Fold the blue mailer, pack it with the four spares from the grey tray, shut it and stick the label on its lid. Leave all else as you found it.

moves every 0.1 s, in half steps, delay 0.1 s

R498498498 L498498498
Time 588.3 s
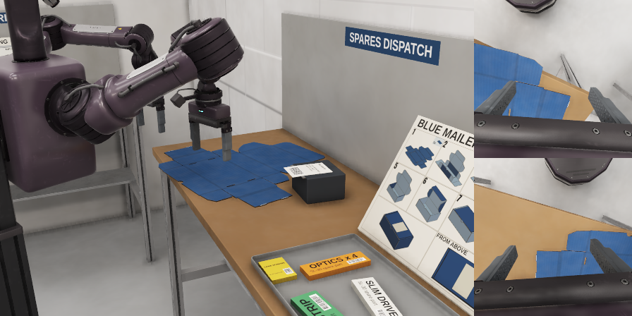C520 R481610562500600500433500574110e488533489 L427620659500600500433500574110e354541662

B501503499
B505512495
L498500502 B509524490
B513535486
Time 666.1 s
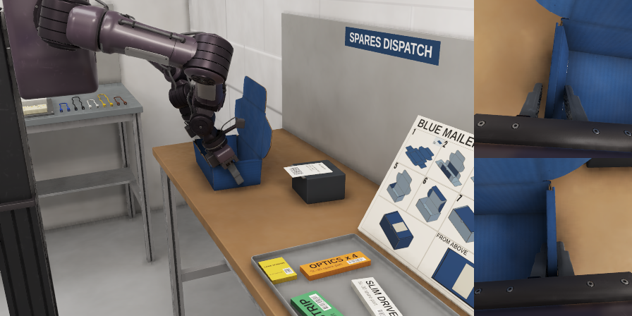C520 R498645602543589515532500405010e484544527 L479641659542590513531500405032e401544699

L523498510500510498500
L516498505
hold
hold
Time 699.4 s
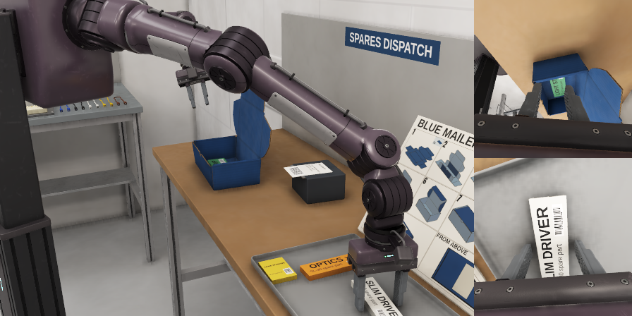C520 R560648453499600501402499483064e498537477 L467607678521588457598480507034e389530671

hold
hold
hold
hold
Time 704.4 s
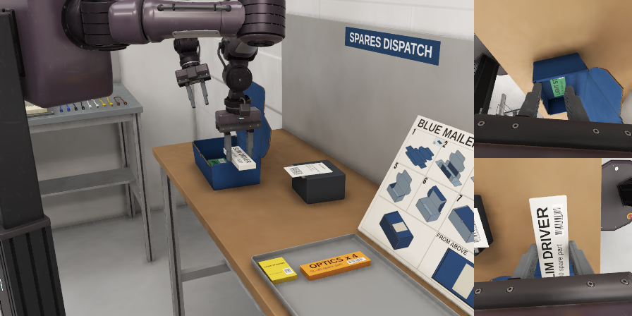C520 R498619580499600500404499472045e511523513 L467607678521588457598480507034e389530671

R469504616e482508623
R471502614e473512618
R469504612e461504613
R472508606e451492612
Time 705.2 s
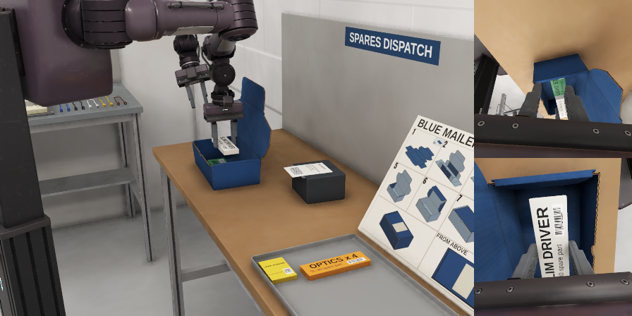C520 R487627627500600499404500472045e497527560 L466607679521588457598480507034e389530672

R503570494
R503548494502500500514
R500524496
hold
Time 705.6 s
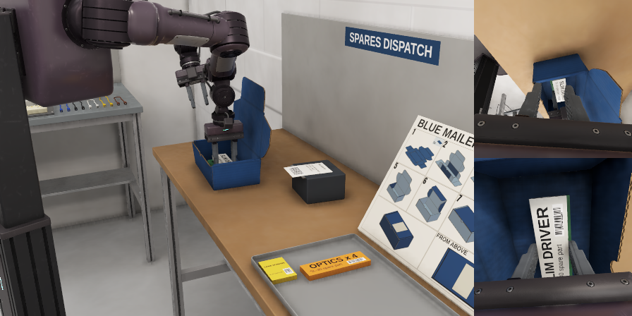C520 R487643628500600500404500472045e493537563 L467607678521588457598480507034e388530672

R498498496
hold
hold
hold
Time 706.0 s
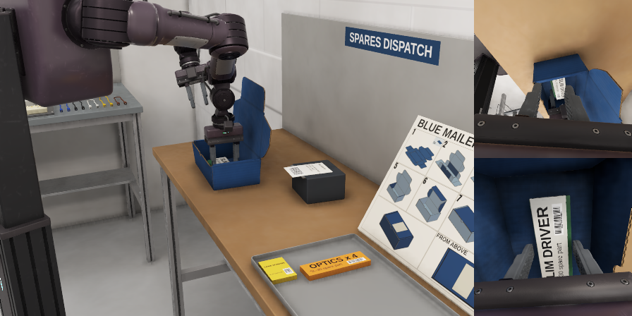C520 R487644628500600500404500472059e493537563 L466607678521588457598480507034e388530672

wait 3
R498492496
R498464496
R500432496
R503410486e522444484
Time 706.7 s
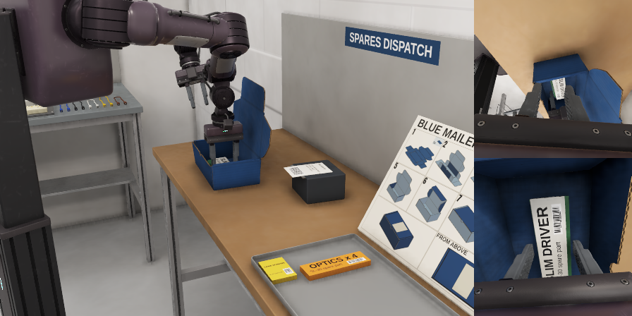C520 R487641628500600500404500471059e494536562 L466607679521588457598480507034e389530672

R505406470
R514428437
R523458404
R531480380
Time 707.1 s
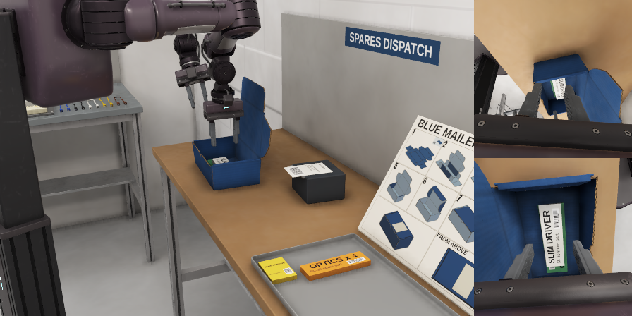C520 R488622621500600500404500471059e501524554 L466607679521588457598480507034e388530672

R532490370
R530494368e527488382
R530494370500502500500e515486381
R534498371498512500500e505490378
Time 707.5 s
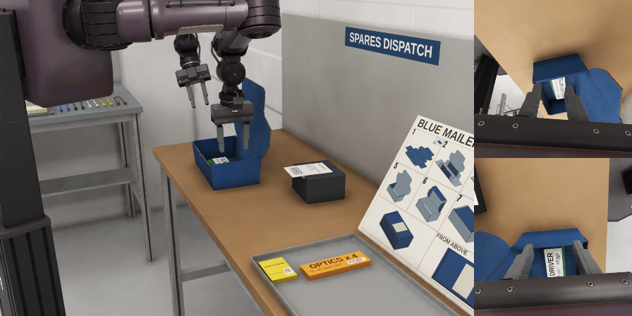C520 R495619594500600501404500472059e510521527 L467607678521588457598480507034e389530672

R542500375498526500500
R551502380500540500500
R559506381500550502500
R561508381498554502500
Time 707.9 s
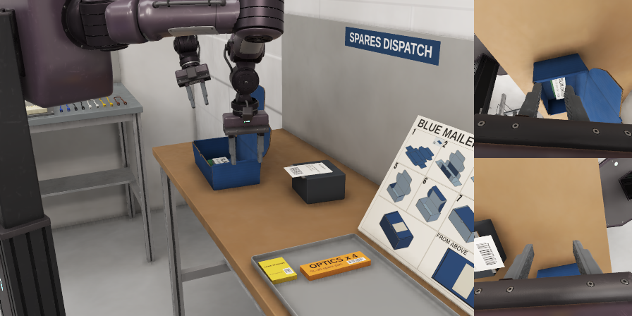C520 R505619567500600501400500490059e509520498 L467607678521588457598480507034e389530672

R561508381498556500500
R559508383500556500500
R561508383500556500500
R559506383498554500500
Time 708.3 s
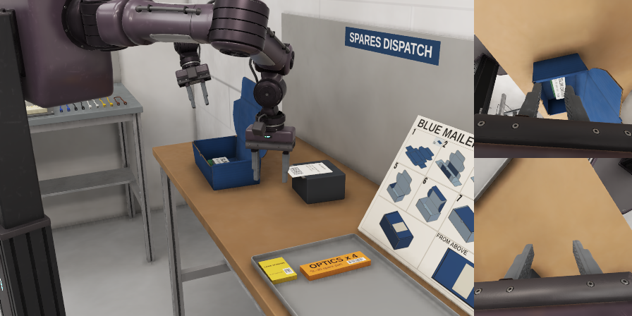C520 R519621540499600501405499532059e498523475 L467607678521588457598480507034e389530671

R559506385498554500500
R561506385498556498500
R559506385500556498504
R557506389500552500500
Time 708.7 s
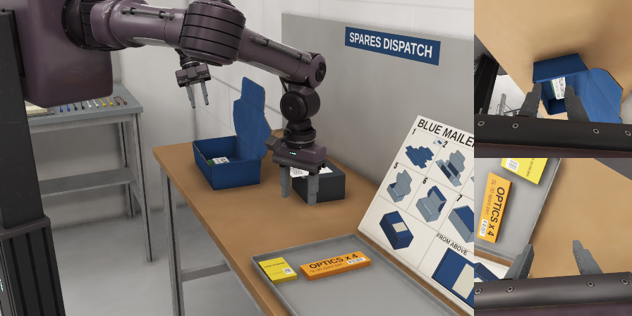C520 R533623514500600500427499569059e488524463 L467607678521588457598480507034e389530671

R552506396498548500500
R544504416498542500500
R532502437500532498504
R515500465500516498500
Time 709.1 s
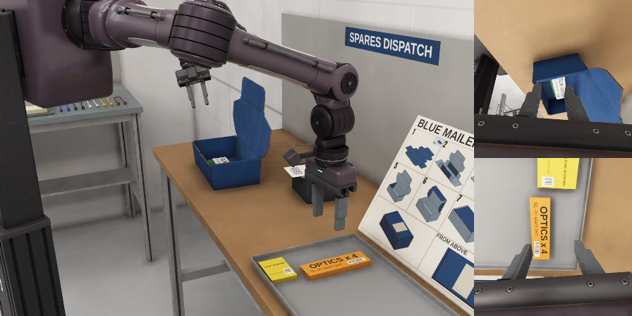C520 R545625492499600500457499591062e486524461 L467607678521588457598480507034e389530671

R501498488498504500497
R498496502498500500500
hold
hold
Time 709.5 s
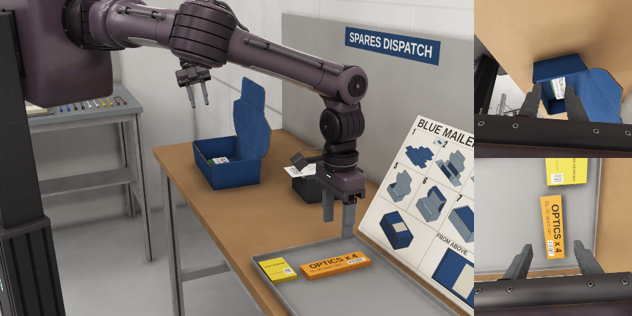C520 R547625487499600500464500593059e486524461 L467607678521588457598480507034e389530671

R496498500
hold
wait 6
R496496502
hold
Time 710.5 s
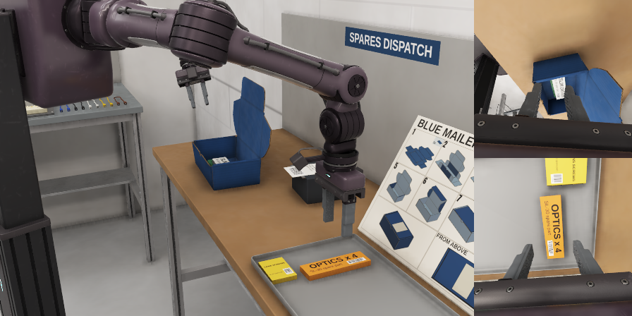C520 R547625487499600500464500593060e486524461 L467607678521588457598480507034e389530671

R496498500
hold
R496514500
R496544500
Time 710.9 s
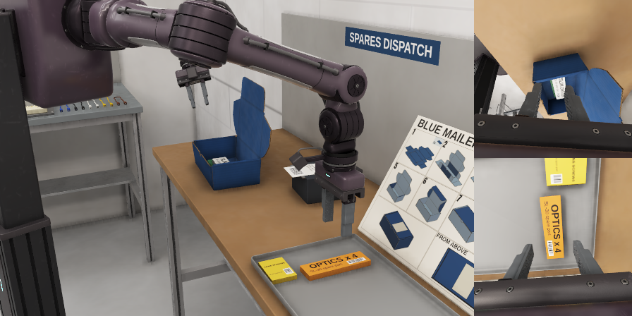C520 R547625487500600500464500593060e486524461 L467607678521588457598480507034e389530671

R496570502500500498500
R498580502
R496574500
R496556500
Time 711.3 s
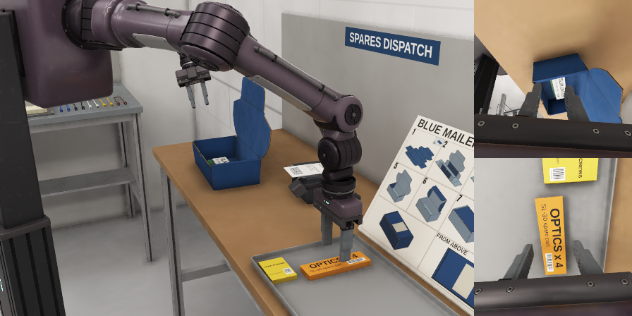C520 R547641488500600500464500593060e490526465 L467607678521588457598480507034e389530671

R496532500500500498473
R496510502
hold
R498498500
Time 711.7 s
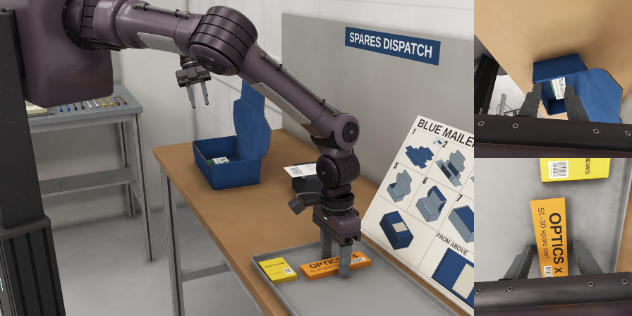C520 R547648488500600500464500593059e493528469 L467607678521588457598480507034e389530671

hold
R498498500
hold
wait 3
R496484500
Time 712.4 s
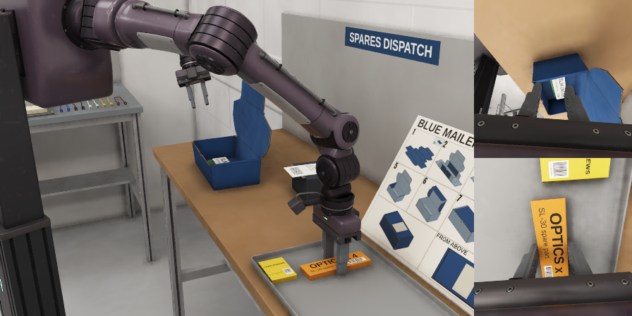C520 R547648488501600500464500593041e493528469 L467607678521588457598480507034e389530671

R496462500
R498436502
R496412500
R493402505500496500500
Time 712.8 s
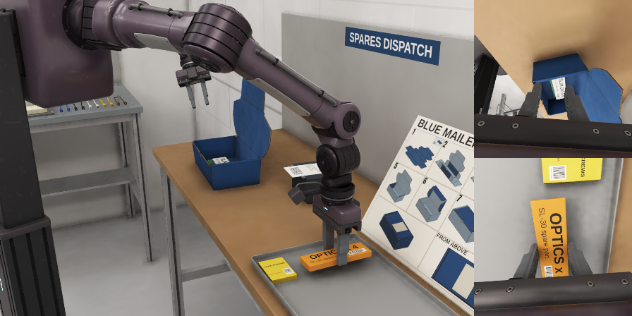C520 R547640488501600500464500593041e490526465 L467607678521588457598480507034e389530671

R488408517500492502500
R477428536500482502500
R462458563500468500500
R452480584500458500500
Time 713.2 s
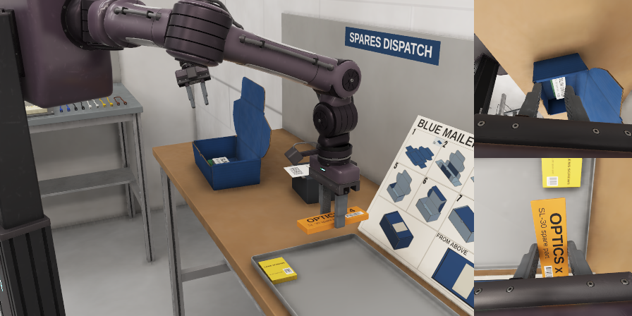C520 R544621491501600500457500590041e484523459 L467607678521588457598480507034e389530671

R445492593498454500500
R443498597500452500500
R443500597500450500500
R441498597500450500500
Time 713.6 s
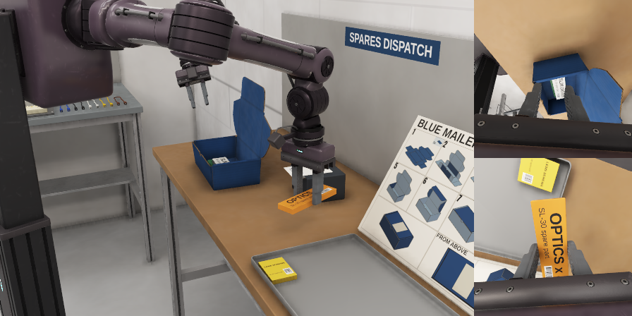C520 R533619511501600500429501571041e486523461 L467607678521588457598480507034e389530671

R441498597500452502500
R443498597500452502500e549502553
R443498597500450500500e551498561
R444496599502452500500e550500571
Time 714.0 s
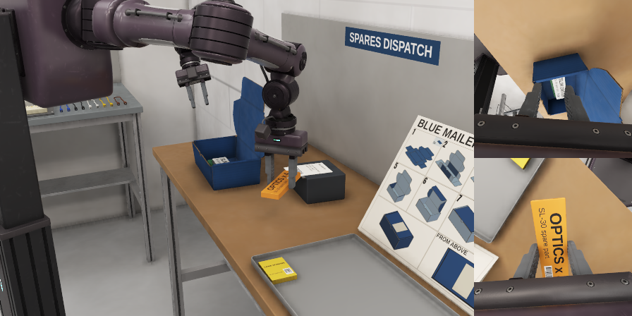C520 R521619533500600500408500539041e494524469 L467607678521588457598480507034e389530671

R443498597500452500500e549502579
R441498597500452500500e546502587
R443498597500450500500e541504594
R447498591500454500500e535500596
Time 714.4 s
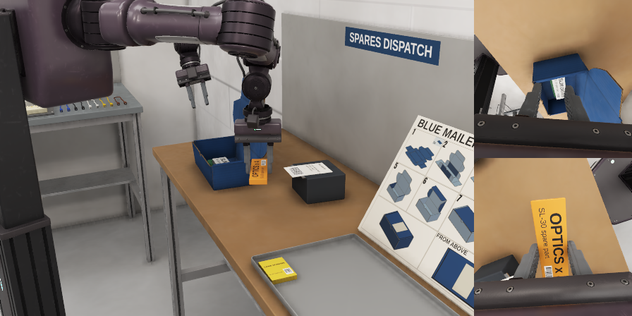C520 R509619555500600500400500503041e504524486 L467607678521588457598480507034e389530671

R452498580500460500500
R465498555502472500500
R482498522502488500500
hold
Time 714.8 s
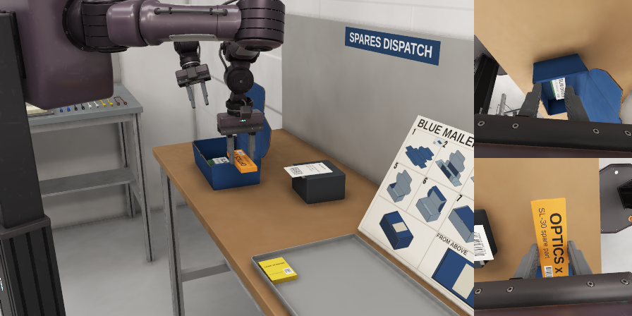C520 R499619572500600500404500473041e510525504 L467607679521588457598480507034e389531672

hold
hold
hold
hold
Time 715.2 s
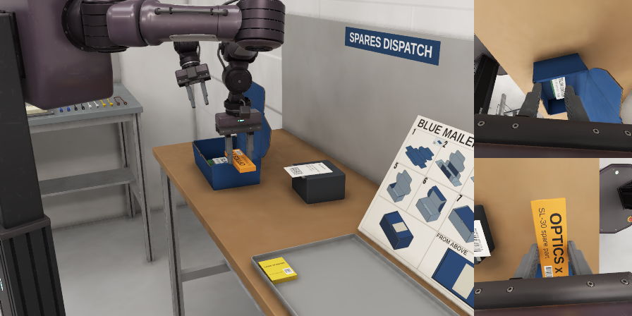C520 R499619572500600500404500472041e510525504 L467607678521588457598480507034e389531672

R500500500
hold
hold
hold
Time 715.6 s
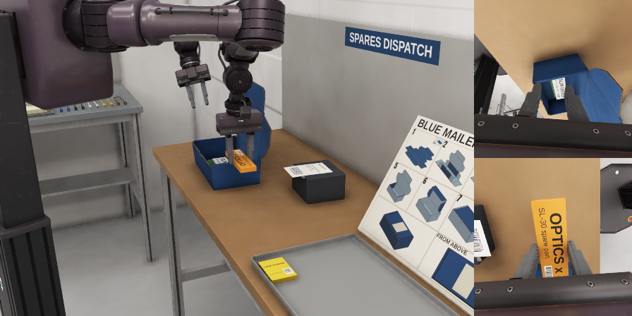C520 R499619573500600500404500472041e510525504 L467607678521588457598480507034e389531672

R491500533
R483502571
R477504596
R474504608e495498620
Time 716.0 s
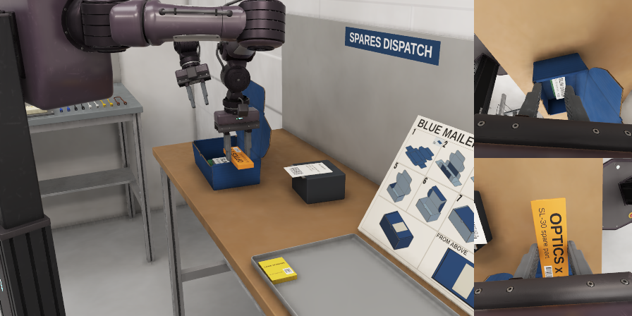C520 R497620583500600500404500472041e511526512 L467607678521588457598480507034e389531672

R472504610e486486625
R474504608e477494618
R474504606e467506613
R474506606e455496610
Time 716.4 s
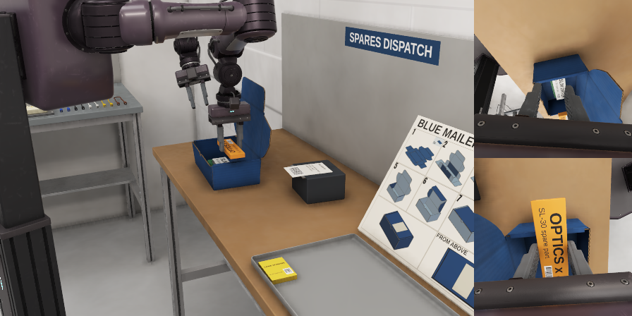C520 R492622608500600500404500472041e508525538 L466607679521588457598480507034e388531672

R477522592e450502600
R483538573
R490558539
R497572512
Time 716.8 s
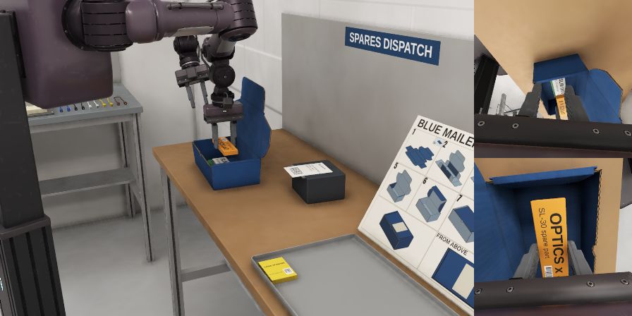C520 R487628627500600500404500472041e498526559 L466607679521588457598480507034e388531672

R502564496
R501544494502498500514
R498522496
hold
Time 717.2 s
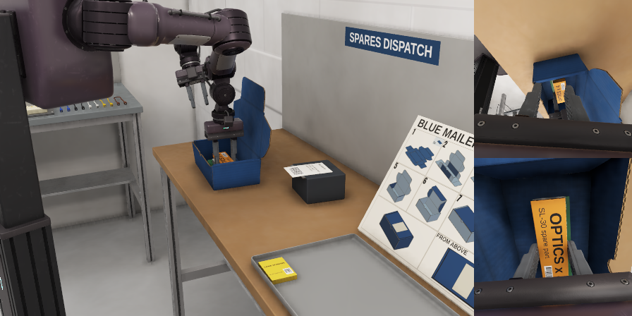C520 R487641628500600500404500471041e494534562 L467607678521588457598480507034e388531672

hold
hold
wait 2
R500498496
hold
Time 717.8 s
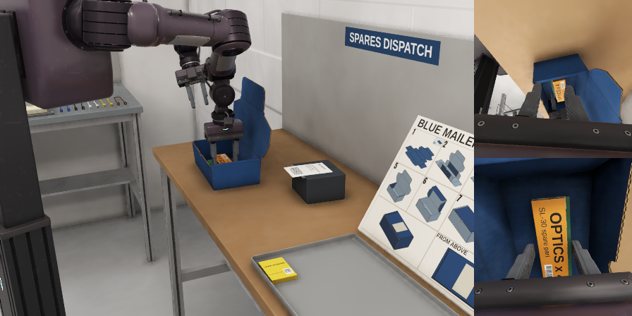C520 R487641628500600500404500471055e494535562 L467607678521588457598480507034e388531672

hold
R500492496
R500464496
R501432494
R502416478e522452480
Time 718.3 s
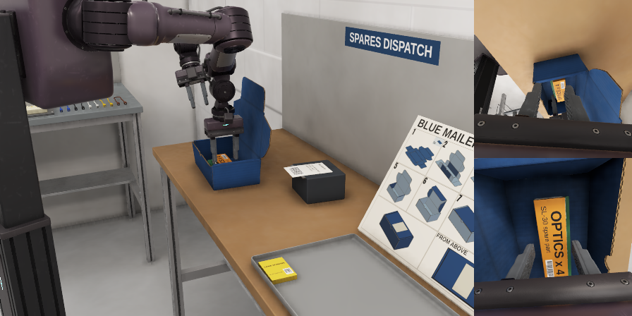C520 R487636628500600501404500471055e495533562 L467607679521588457598480507034e388531672

R508418457e531448465
R518444419498502500500
R527474386
R530490368
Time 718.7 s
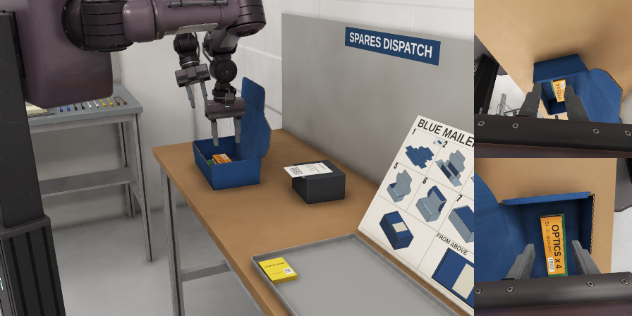C520 R490621615501600500404501472055e503523551 L466607679521588457598480507034e388531672

R531492364e533488381
R531494366e521488379
R528496368500498500500e510490374
R526498368
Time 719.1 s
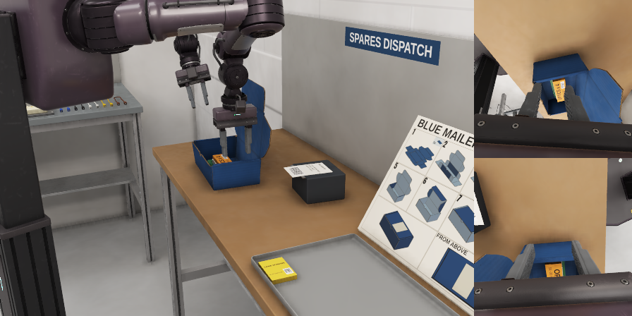C520 R497620586501600501404501472055e511520523 L467607678521588457598480507034e388531672

R527504366498498500505
R526506368498496500500
R525508366500496502503
R524508368500496500500
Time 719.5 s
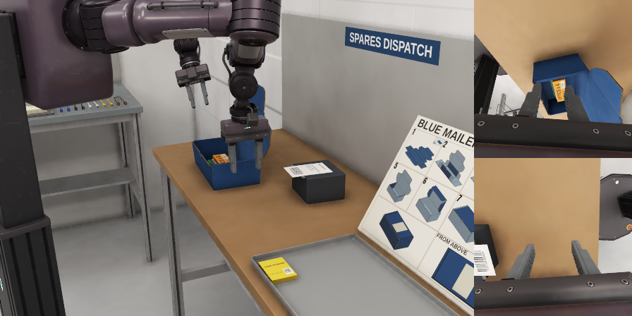C520 R503620557500600501405501469055e507520493 L467607678521588457598480507034e389531672

R525508366498496500500
R522508368498496500500
R524508370500496500500
R524508370500496500500
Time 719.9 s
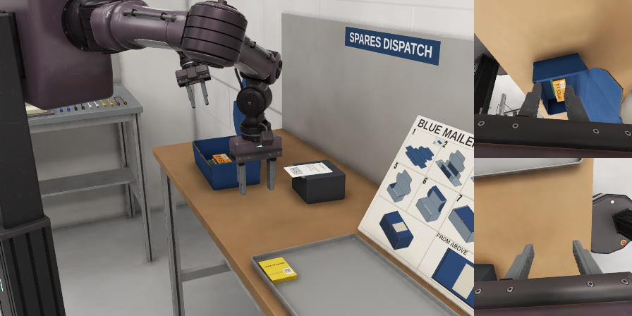C520 R509623527500600501406500466058e490525465 L467607678521588457598480507034e389531672

R522508370498496500500
R522508373498496500500
R521506381500496498503
R517504401500496498500
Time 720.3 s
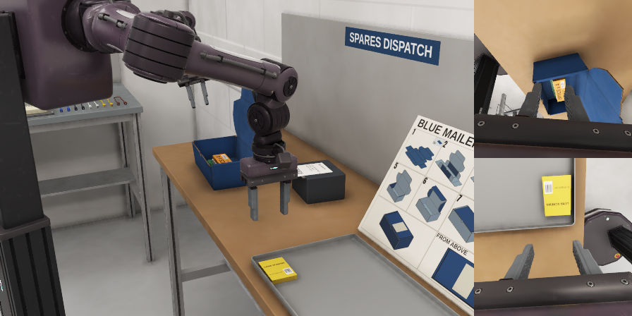C520 R515625499500600501407500463058e470527450 L467607678521588457598480507034e389531671

R511504427
R506502460498498500500
hold
hold
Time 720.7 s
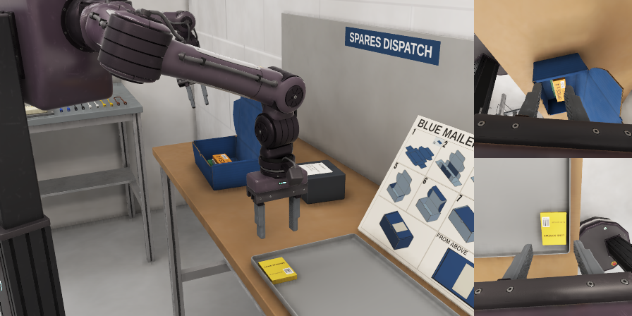C520 R517626485500600500408500461061e462526446 L467607678521588457598480507034e389531671

hold
hold
hold
R498498500
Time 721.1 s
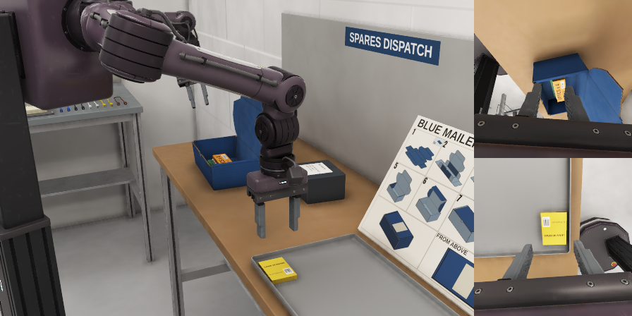C520 R517626486500600500408500461061e462526446 L467607678521588457598480507034e389531671

hold
R498500500500514500514
R498506500500538500500e506506503
R498512500500558500519
R496516498500572500500e506510503
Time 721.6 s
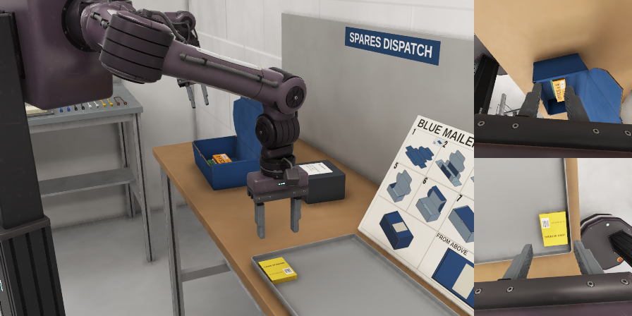C520 R517626485500600500403500474061e462526447 L467607678521588457598480507034e389531671

R496516498500580500525e504514502
R498516498500582500500e506510503
R498516498500582500500e506510503
R496518498500582500500e504514502
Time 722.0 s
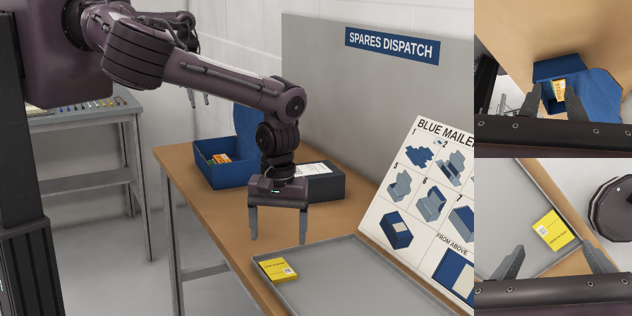C520 R517630485500600500405500533086e462529447 L467607678521588457598480507034e389531671

R496516498500582500500
R496516498500582500500
R498526500500570500505
R498542500500552500500
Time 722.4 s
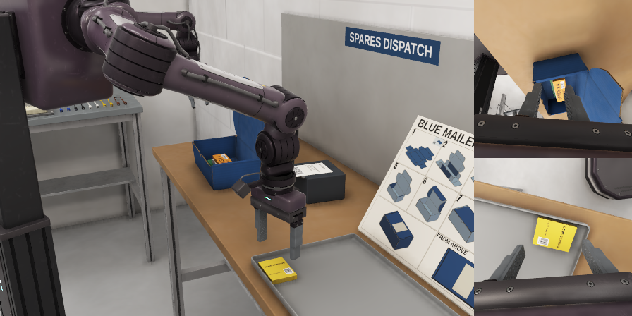C520 R517635484500600500443500582086e463531447 L467607678521588457598480507034e389531671

R498552500500532500500e539488516
R498552500e548478521
R496536500500502500479e542482520
R496514500e519492510
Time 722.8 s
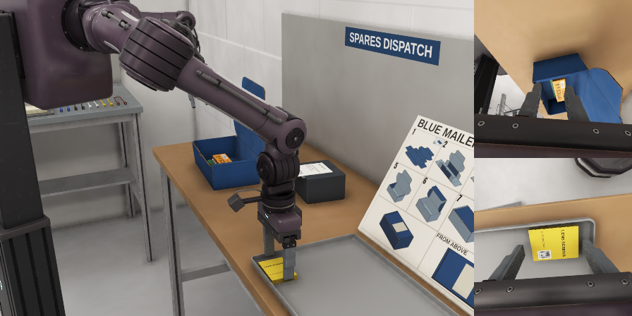C520 R517646484500600500467500594091e470529450 L467607678521588457598480507034e389531671

R496500500500500498500e504500502
hold
hold
hold
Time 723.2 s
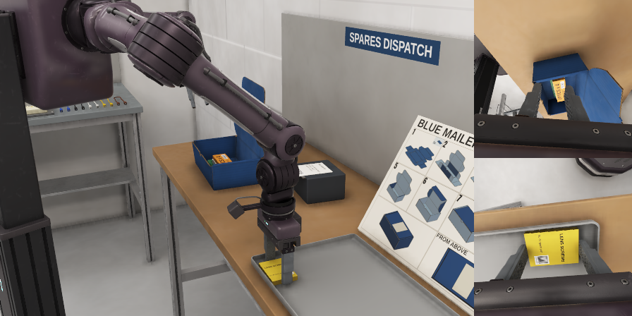C520 R517648484500600500467500594074e472528451 L467607678521588457598480507034e389531672

hold
hold
hold
hold
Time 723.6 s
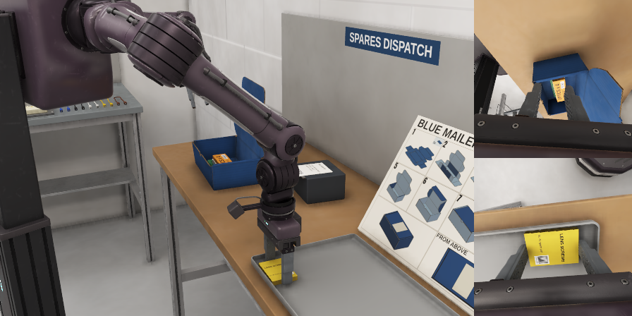C520 R517648484500600500467500594074e472528451 L467607678521588457598480507034e389531671

R498482500
R498458500e489490493
R496430502
R494404501
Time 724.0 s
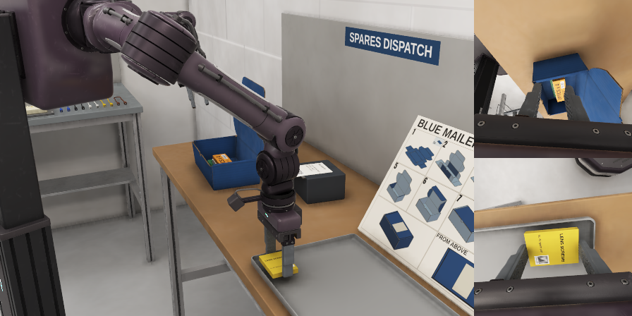C520 R517642484500600500467500594074e470527450 L467607678521588457598480507034e389531671

R493396509500496500500
R491410527500486502500e486504495
R487436557500472502500e512512505
R482466589498458500500e542508518
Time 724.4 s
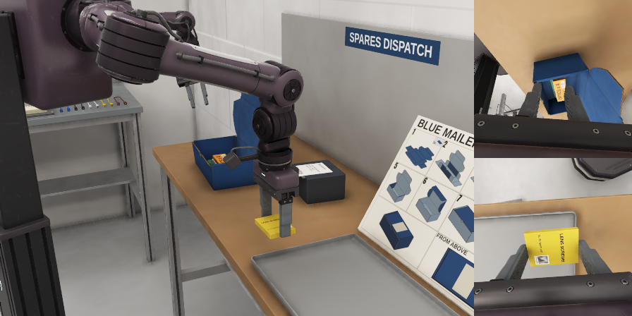C520 R516621489500600501460500592074e461526446 L466607678521588457598480507034e389531671

R478488610498448500500
R475496618500444500500
R471498620502442500500
R471498618502442500500
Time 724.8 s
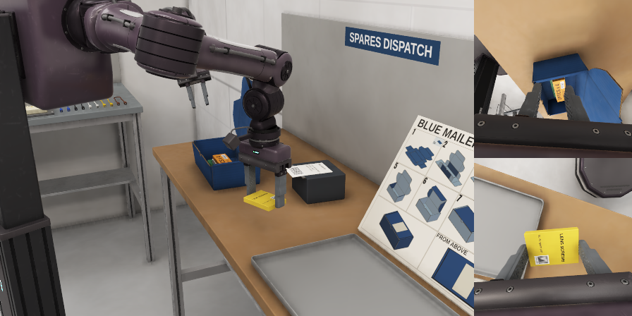C520 R512619513500600500427500569074e473526452 L467607678521588457598480507034e389531671

R471498618500442500500
R473496618500444500500
R473496618500444500500e587492605
R473498618502444500500e578488616
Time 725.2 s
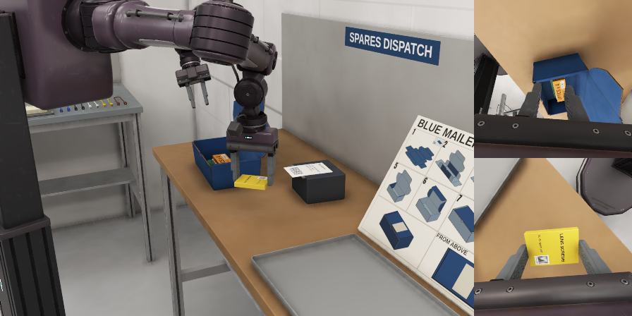C520 R506619539500600500405500531074e493525468 L467607678521588457598480507034e389531672

R473498618502444500500e565488623
R473496614500444500500
R474496604500450500500
R478498586502458500500
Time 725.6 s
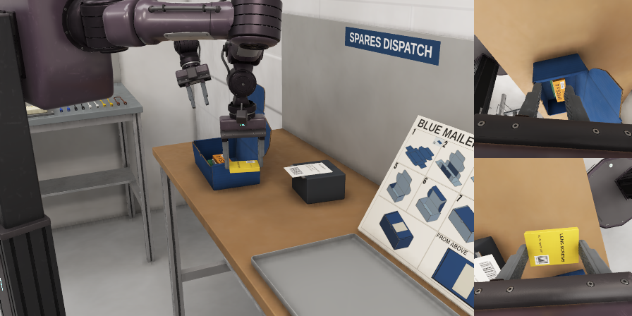C520 R500619565500600499401500488074e507522494 L467607678521588457598480507034e389531672

R487498555502472500500
R494498522
hold
hold
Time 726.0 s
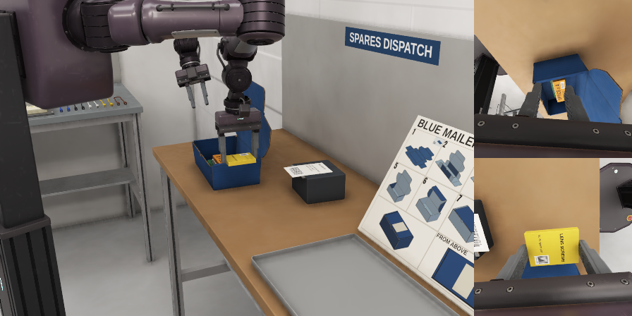C520 R498619575500600500404500472074e510522508 L467607678521588457598480507034e388531672

hold
hold
hold
R498498500500498498500 L496498498 B500501499
